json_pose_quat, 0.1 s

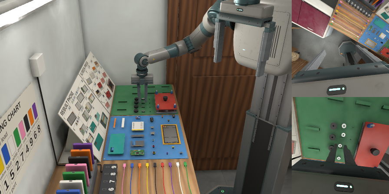R 249 -632 43, 0 0 -100, -80 60 0, 28. L 500 152 562, 0 0 -100, 0 -100 0, 128. Base. Camera 1152 577 843, -54 -70 -46, -79 62 -2
{"right": {"position": [0.249, -0.632, 0.043], "rotation": [0.001, -0.445, 0.895, -0.001], "gripper": 0.028}, "left": {"position": [0.500, 0.152, 0.562], "rotation": [0.000, -1.000, 0.000, 0.001], "gripper": 0.128}, "base": [0.000, 0.000, 0.000]}

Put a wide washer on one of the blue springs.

{"right": {"position": [0.250, -0.632, 0.039]}}
